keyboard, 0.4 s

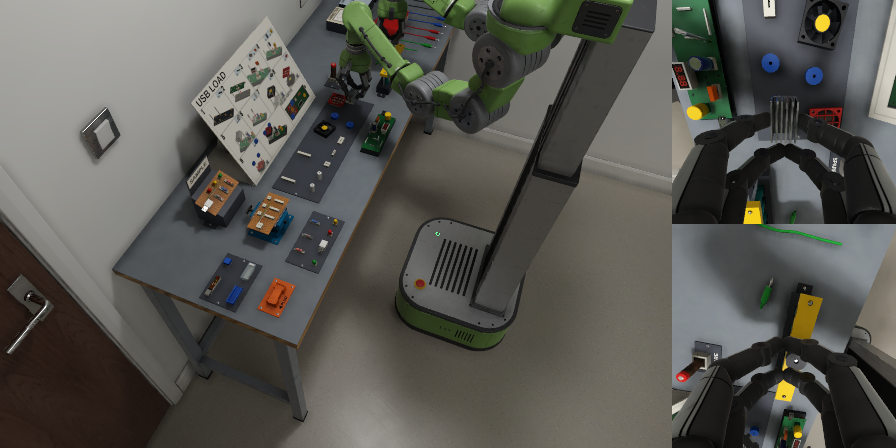R 171 1011 1466, 0 100 0, 99 0 -16, 0, tips 18 -7 146, 18 6 146, -18 5 146, -18 -8 146. L 52 1054 1269, 0 100 1, -90 0 44, 21, tips 18 18 147, 18 -19 146, -18 -4 146, -18 7 146. Base. Camera 1997, 0 81 58, 100 1 0

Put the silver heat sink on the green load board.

L> d5 r17 s17 q12 x15
